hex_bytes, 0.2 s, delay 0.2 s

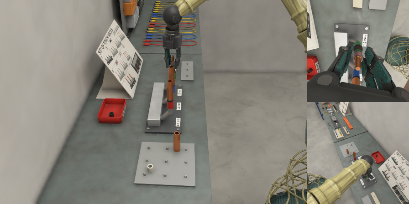R 61 696 1307, 0 100 0, 95 0 -32, 29. Base. Camera 879, -3 58 82, 100 5 0

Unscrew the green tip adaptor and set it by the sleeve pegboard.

8037FA7FF7FE7FE82FBD0800800800
